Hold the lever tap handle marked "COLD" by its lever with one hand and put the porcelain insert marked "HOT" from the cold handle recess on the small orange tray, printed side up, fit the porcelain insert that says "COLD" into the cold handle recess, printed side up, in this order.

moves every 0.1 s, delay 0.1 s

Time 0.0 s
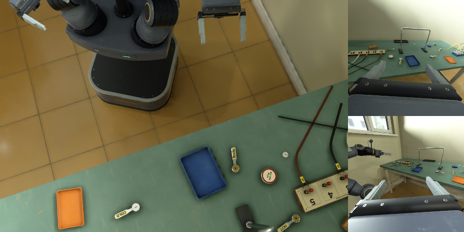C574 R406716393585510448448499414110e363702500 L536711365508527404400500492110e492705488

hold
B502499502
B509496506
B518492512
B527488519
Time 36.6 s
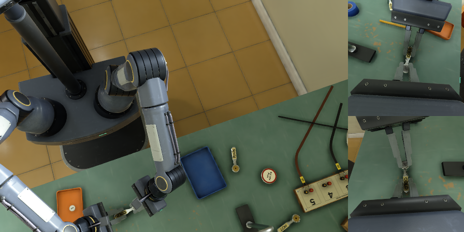C574 R457775242556578527543500410014e370702276 L466771246448578466445500583013e480690335

L505479505
L510468508
L509475508
L504489504
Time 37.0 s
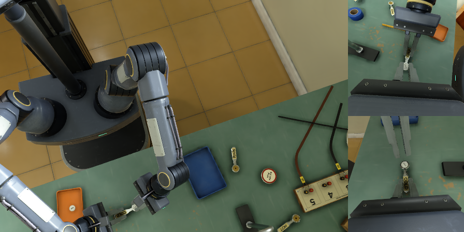C574 R457775242556578527543500410014e370702276 L470761248448578465445500583013e480689340

hold
hold
R499499501500500500526 L499500500500500500528
hold
hold
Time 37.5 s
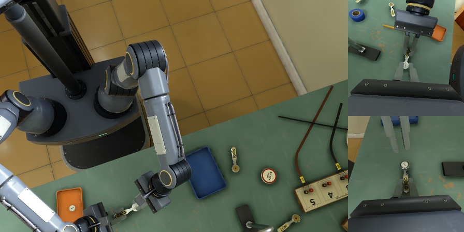C574 R457775242556578527543500410014e370702277 L470761248448578466445500583013e480689340

hold
hold
hold
L500498501
R499493500 L500493501
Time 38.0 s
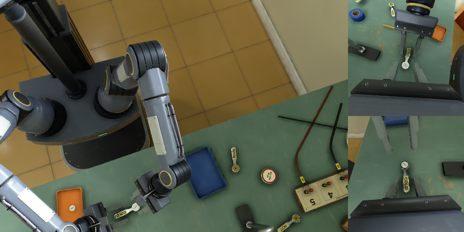C574 R457775242556578527543500410040e370702277 L470761248448578466445500583041e480689340

R497486499 L502486502
R494476498 L504476504
R491470497 L506469506
R488462495 L509462508
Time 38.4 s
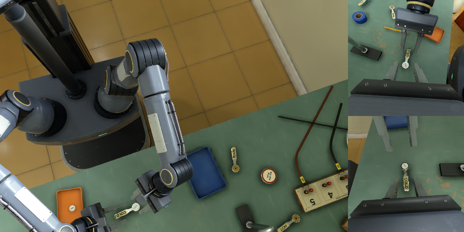C574 R456769241557578527543500410040e368700279 L471754249448578466444500583041e480688343

R485458494 L512458510
R484460494 L513460510
R485464494 L512463509
R489473495 L508472507
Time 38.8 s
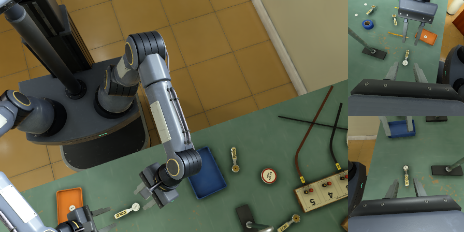C574 R450752239556578527543500410040e364697282 L476738253448578466444500583041e480687347

R492481497 L505481505
R495489499 L503490503
L501496501
hold
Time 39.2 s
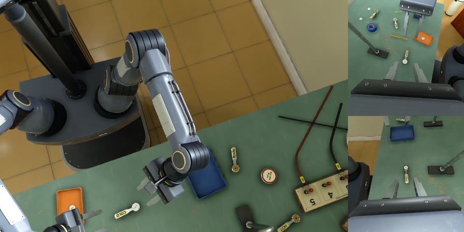C574 R447745237556578527543500410040e364697282 L479731254448578466444500583041e480687347

hold
hold
hold
hold
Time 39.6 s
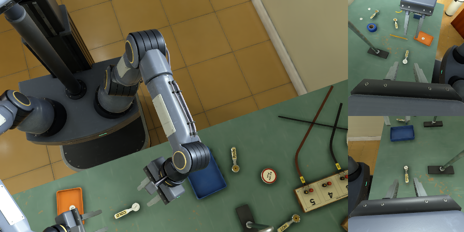C574 R447745237556578527543500410040e364697282 L479731254448578466445500583041e480687347

hold
hold
hold
hold
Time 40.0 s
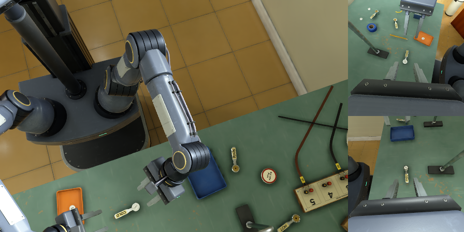C574 R447746237556578527543500410040e364697282 L479731254448578466445500583041e480687347

done
